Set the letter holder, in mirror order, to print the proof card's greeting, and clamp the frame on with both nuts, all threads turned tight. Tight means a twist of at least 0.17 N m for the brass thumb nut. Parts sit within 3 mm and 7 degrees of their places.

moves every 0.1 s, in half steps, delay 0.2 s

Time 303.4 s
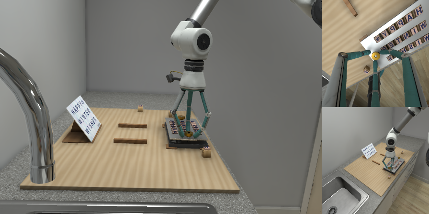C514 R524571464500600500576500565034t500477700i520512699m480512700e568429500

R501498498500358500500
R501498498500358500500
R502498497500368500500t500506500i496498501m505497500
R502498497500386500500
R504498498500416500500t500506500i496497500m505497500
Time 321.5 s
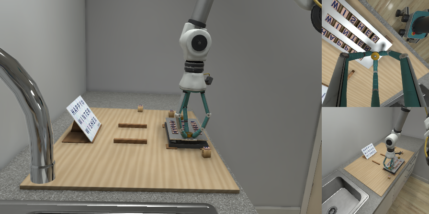C514 R524572464500600500519500402021t500482699i514509699m486508699e553414477

R504500501500564500500t500511497i487491495m511491495
R503498500500566500500t500512496i485490494m513489494
R504498501500564500500t500514495i483489493m515488493
R504498501500558500500t500516495i481488492m517487493
R504498501502546501500i481487492
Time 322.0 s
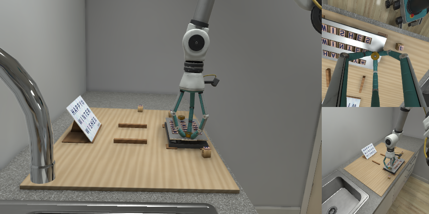C514 R524572464500600500471500404021t500482699i514509699m486508699e551413473

R504498501502530501500t500515495
hold
hold
hold
R504498501499512502500
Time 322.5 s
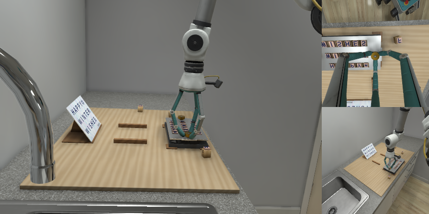C514 R524572464500600500451500413021t500483699i514510699m486508699e550412471

R503498500500526500500
R503498500500544500500
R504498498500554500500
R504498498500562500500
R506498499500564500500t500513496i485489494m514488494
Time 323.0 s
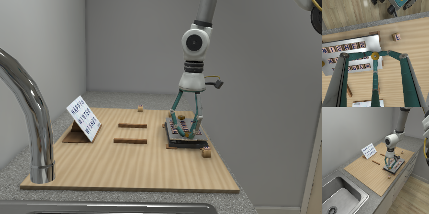C514 R524572464500600500434500425021t500482699i514509699m486508699e550412470

R506498499500564500500t500510497i488490495m511490495
R504498498500562500500t500512496i486489494m513489494
R506498499500556500500t500513496i484488493m515488493
R506498499500546500500t500515495i482487492m517486492
R506498499500530500500
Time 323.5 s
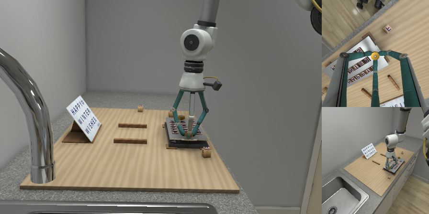C514 R524572464500600500408500461021t500482699i514509699m486508699e549411468

hold
hold
hold
R504498498500512500500
R504498498500526500500
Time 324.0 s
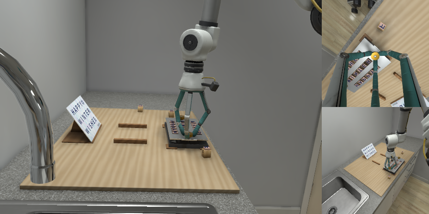C514 R524572465500600500404500473021t500483699i514509699m486508698e549411467

R504498498500542500500
R504498498500554500500
R504498498500560500500
R504498498500562500500
R504498498500556500500
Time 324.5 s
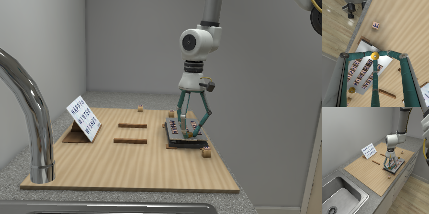C514 R524572465500600500400500498021t500482699i514509699m486508698e548411466

R505498496500548500500
R505498496500530500500
R505498496500516500500
hold
hold
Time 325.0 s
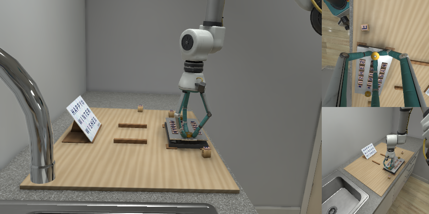C514 R524572465500600500405500532021t500482699i514509699m486508698e548410465

hold
R504498498500516500500
R504498498500532500500
R505498496500544500500
R505498496500546500500
